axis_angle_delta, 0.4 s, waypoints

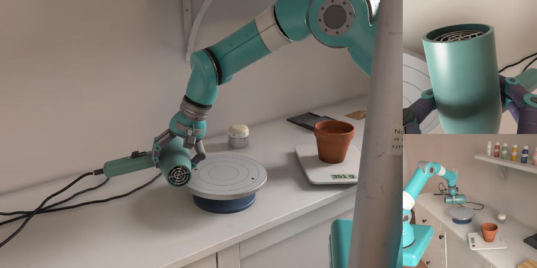R 234 518 941, -2 39 -92, -34 86 38, 54, tips 0 -36 122, 10 30 123, -10 34 123. Camera -465 253 1317, 89 25 -38, 26 -97 -5

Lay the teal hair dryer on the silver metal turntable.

position: 2.8 -5.0 0.1; rotation: 0.02 -0.01 -1.00 22.1; gripper: 3.9; thumb: 0.0 4.3 -1.7; index: 0.0 -3.3 -1.1; middle: 0.0 -3.8 -1.3
